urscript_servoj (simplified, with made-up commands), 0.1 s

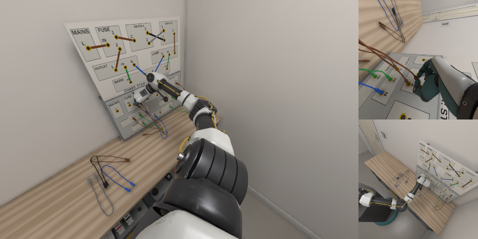R joints 21 66 78 96 -63 -99, 518 -574 296, 63 -25 -74, 36 93 -2, 1, tips 17 34 107, 19 55 108, 7 45 62, -10 43 55, -22 42 50. Torso joints 462. Base. Head -67 43. Camera 22 -84 750, 29 -67 -68, -92 -39 0
servoj([0.3606, 1.1539, 1.3623, 1.6766, -1.1046, -1.7355])
rq_move(251)
set_thumb([0.017, 0.034, 0.107])
set_index([0.019, 0.055, 0.108])
set_middle([0.007, 0.045, 0.062])
set_ring([-0.010, 0.043, 0.055])
set_little([-0.022, 0.042, 0.050])
set_torso([0.462])
set_base([0.000, 0.000, 0.0000])
set_head([-1.1686, 0.7483])

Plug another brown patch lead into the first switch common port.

servoj([0.4852, 1.0843, 1.2464, 1.6367, -1.1914, -1.8309])
rq_move(255)
set_thumb([0.017, 0.039, 0.102])
set_index([0.021, 0.046, 0.103])
set_ring([-0.011, 0.043, 0.056])
